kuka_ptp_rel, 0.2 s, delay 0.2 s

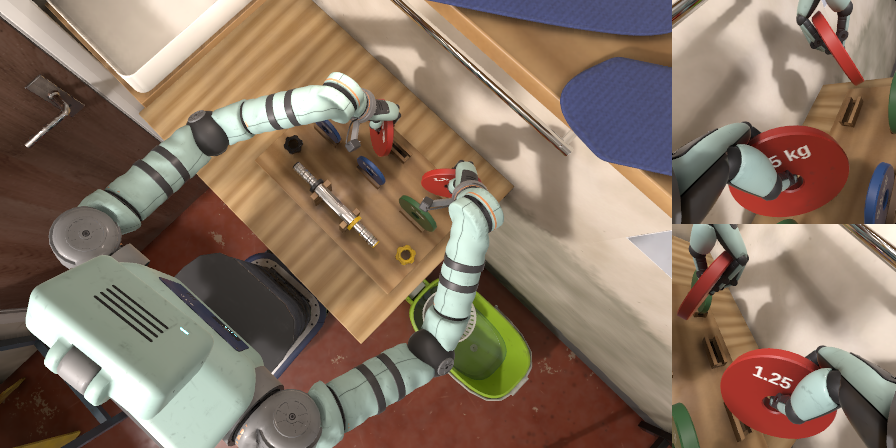R joints 61 38 -20 84 82 -101 44, 632 -188 200, -3 7 -100, 93 36 0, 0, tips 13 35 102, 18 43 105, 6 39 103. L joints 74 21 -35 71 74 -91 45, 636 6 184, -3 -5 -100, -87 50 0, 0, tips 12 -35 102, 18 -42 105, 4 -39 102. Torso joints 239. Base. Camera 313 -148 1067, 10 10 -99, 65 -76 -1

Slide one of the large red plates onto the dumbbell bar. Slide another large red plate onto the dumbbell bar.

R: PTP_REL {A1 -2.09, A2 2.14, A3 -0.43, A4 6.53, A5 2.33, A6 -1.64, A7 -2.95}
R: GRIP(0.4)
R: SET_thumb({thumb_x 0.2, thumb_y -1.0, thumb_z 0.6})
R: SET_index({index_x -0.9, index_y -1.7, index_z -1.0})
L: PTP_REL {A1 -2.49, A2 3.55, A3 -0.48, A4 7.80, A5 2.00, A6 -2.41, A7 -3.54}
L: GRIP(0.3)
